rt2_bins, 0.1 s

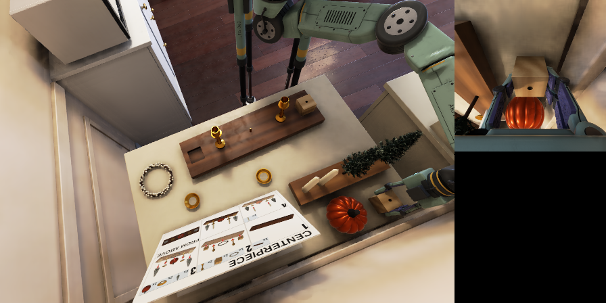R 750 401 43, 18 -29 -94, 85 52 0, 52. Base. Camera 906 7 754, -34 -16 -93, -15 98 -12

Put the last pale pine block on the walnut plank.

0 128 128 131 128 128 128 167 128 128 128
